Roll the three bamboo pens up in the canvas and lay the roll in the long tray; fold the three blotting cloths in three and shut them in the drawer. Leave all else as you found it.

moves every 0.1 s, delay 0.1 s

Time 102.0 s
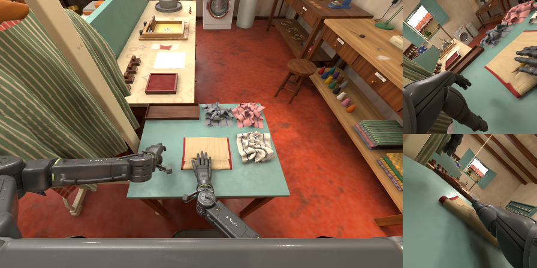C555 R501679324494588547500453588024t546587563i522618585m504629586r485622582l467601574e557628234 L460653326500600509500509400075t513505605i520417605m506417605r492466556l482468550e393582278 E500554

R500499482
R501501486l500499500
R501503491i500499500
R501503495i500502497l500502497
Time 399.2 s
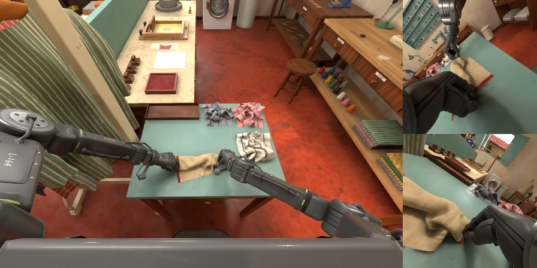C555 R524672333479597509495490599000t512538604i520541605m504543605r492536547l482535543e594613262 L469672323507600501402507479007t512471604i520451605m505451605r492467555l482467550e407570297 E500554

L505499500
hold
Lt500501500
Rt501506498i499495498m501498499
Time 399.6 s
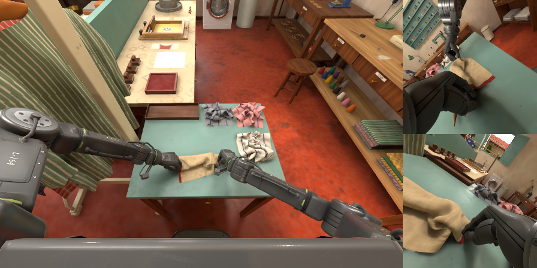C555 R524672333479597509495490599000t512538604i520541605m504543605r492536547l482535543e594613261 L471672323507600501402507479006t513470604i520451605m505451605r492467555l482467550e408570298 E500554

Rl500500501
Rr500500501
Rt501507497 L496499498
Rt501509497i498495498m499496498 L492499497
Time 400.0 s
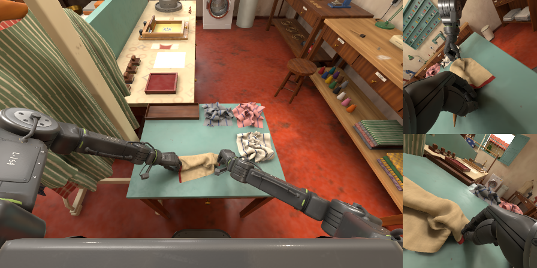C555 R524672333479597509495490599000t512537604i520541605m506543605r492536548l481535543e594613262 L471672323507600501402507479007t513471604i520451605m505451605r492467555l482467550e408570298 E500554

Ri498494498r500500499 L487499496
Rl501500499 L484499497
Rt501508497i498495498 L483499498500501500500
Ri498495498 L482499499500503499500
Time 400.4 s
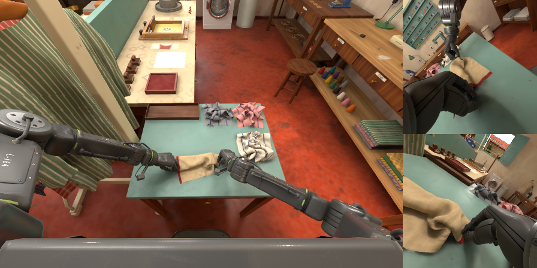C555 R524672333479597509495490599000t512538604i520541605m505543605r492536547l481535543e594613262 L467672322507600501402507479007t513471604i520451605m505451605r492467555l482467550e405569297 E500554

L482498502500507498500
Rt502509496 L481498506501510496500
Rt502510496i498495498 L484498510501512495500e500504499
L488499512501511495500e502508499
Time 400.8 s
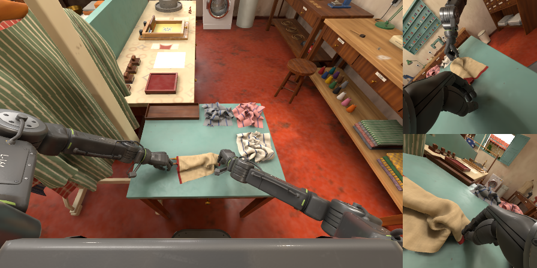C555 R524672333479597509495490599000t512538604i520540605m505543605r492536547l482535543e594613262 L460671324510599501401510488007t513471604i520451605m505451605r492467555l482467550e403568296 E500554

L494500512500508497500e505509501
L499501512e506508501
L502501511e506507502
L503500509e505506502
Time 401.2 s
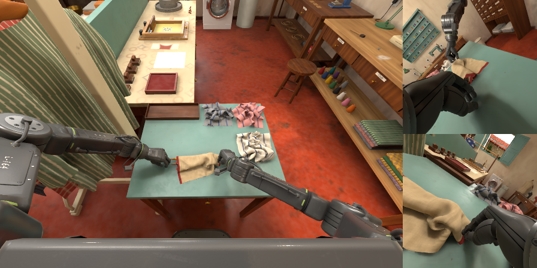C555 R524672333479597509495490599000t511538604i519540605m505543605r492536547l482535543e594613261 L458672328514599500401514496007t513471604i520451605m505451605r492467555l482467550e404571295 E500554

L502500506
hold
Rt502508497i499496498
hold
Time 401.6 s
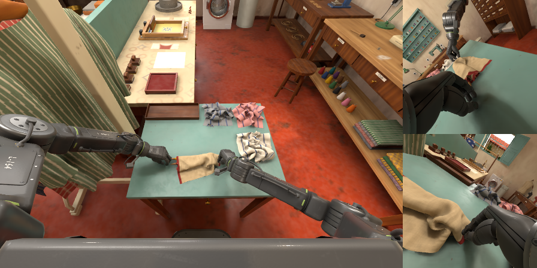C555 R524672333479597509495490599000t511538604i520540605m505543605r492536547l482535543e594613261 L459672330514599500401514496007t513471604i520451605m505451605r492467555l482467550e406572296 E500554

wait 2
L502499497
Rt502509497 L504499495
L506499494e498502498
Rt502510496i499496498m500496498 L507499495e498503497
L508499496
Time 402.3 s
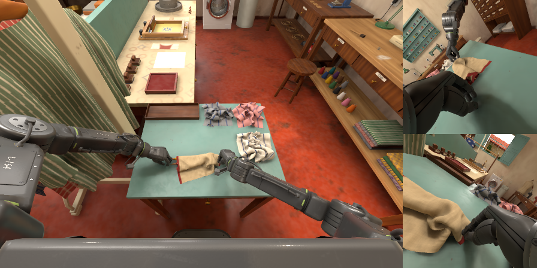C555 R524672333479597509495490599000t511537604i520539604m505543605r492536547l482535543e594613261 L460672329514599501401514496007t513471604i520451605m505451605r492467555l482467550e405572296 E500554

L509499498
L510500499
L511500499
L511500499
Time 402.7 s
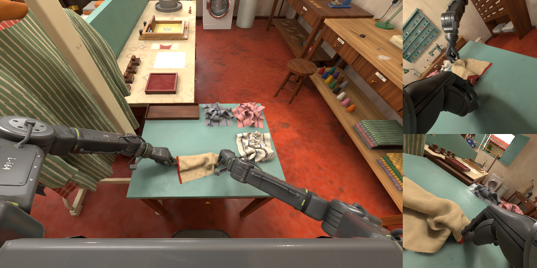C555 R524672333479597509495490599000t512538604i520538604m505543605r492536547l482535543e594613262 L463672329514599500401514496007t513471604i520451605m505451605r492467555l482467550e406573296 E500554

L510499499
L510499500
L511499500
L512500500
